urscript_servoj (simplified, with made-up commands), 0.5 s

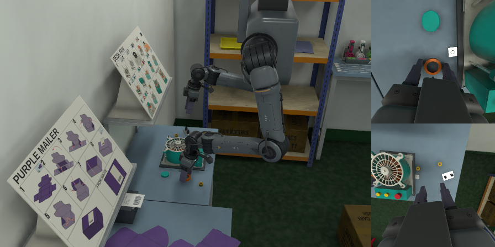R joints -20 -4 -2 126 -14 -94 -2, 350 -194 185, 21 6 -98, 27 -96 0, 36. L joints -19 10 -24 101 2 -68 6, 315 133 18, 20 -6 -98, -30 -95 0, 53. Torso joints 602. Base. Camera 101 1527 1134, 13 -85 -51, -99 -15 0
right: servoj([-0.3484, -0.0665, -0.0340, 2.2025, -0.2484, -1.6487, -0.0273])
right: rq_move(157)
left: servoj([-0.3361, 0.1717, -0.4125, 1.7635, 0.0406, -1.1806, 0.0981])
left: rq_move(111)
set_torso([0.602])
set_base([0.000, 0.000, 0.0000])

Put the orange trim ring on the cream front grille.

left: servoj([-0.3356, 0.1715, -0.4133, 1.7603, 0.0412, -1.1782, 0.0984])
left: rq_move(130)
set_base([0.000, 0.000, -0.0001])
